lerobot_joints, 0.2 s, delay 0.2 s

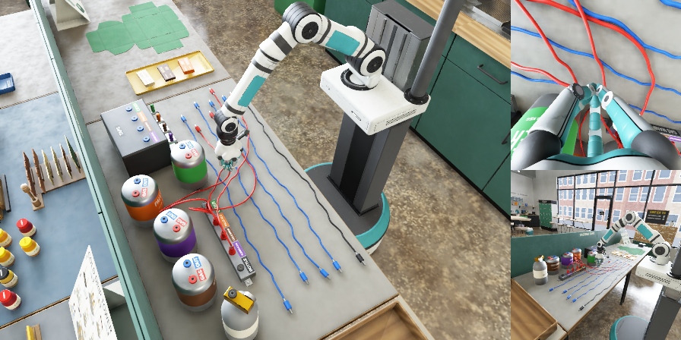R joints 3 48 95 0 37 -57, 621 -27 69, 0 0 -100, 59 81 -1, 1, tips 0 -8 148, 6 0 150, 2 9 150, -6 6 146, -13 -2 145. Torso joints 747. Base. Camera 1008 910 1285, -30 -56 -78, -88 47 0
{"j1.pos": 2.7, "j2.pos": 47.9, "j3.pos": 95.3, "j4.pos": -0.4, "j5.pos": 36.9, "j6.pos": -56.6, "grip.pos": 1, "thumb_x.pos": 0.0, "thumb_y.pos": -7.9, "thumb_z.pos": 147.6, "index_x.pos": 5.7, "index_y.pos": -0.3, "index_z.pos": 149.7, "middle_x.pos": 2.2, "middle_y.pos": 9.1, "middle_z.pos": 149.8, "ring_x.pos": -6.2, "ring_y.pos": 6.1, "ring_z.pos": 145.7, "little_x.pos": -12.7, "little_y.pos": -1.8, "little_z.pos": 145.1, "t1.pos": 747.5, "forward.pos": 0.0, "left.pos": 0.0, "turn_left.pos": 0.0}

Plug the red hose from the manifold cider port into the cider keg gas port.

{"j1.pos": 1.1, "j2.pos": 49.8, "j3.pos": 94.8, "j4.pos": -0.2, "j5.pos": 35.5, "j6.pos": -55.1, "grip.pos": 16, "thumb_x.pos": 0.0, "thumb_y.pos": 16.2, "thumb_z.pos": 130.1, "index_x.pos": -29.1, "index_y.pos": 9.7, "index_z.pos": 122.4, "middle_x.pos": -15.8, "middle_y.pos": -21.8, "middle_z.pos": 121.6, "ring_x.pos": 11.9, "ring_y.pos": -16.6, "ring_z.pos": 123.3, "little_x.pos": 13.3, "little_y.pos": 4.2, "little_z.pos": 126.1, "t1.pos": 747.5, "forward.pos": -0.1, "left.pos": -0.1, "turn_left.pos": 0.0}
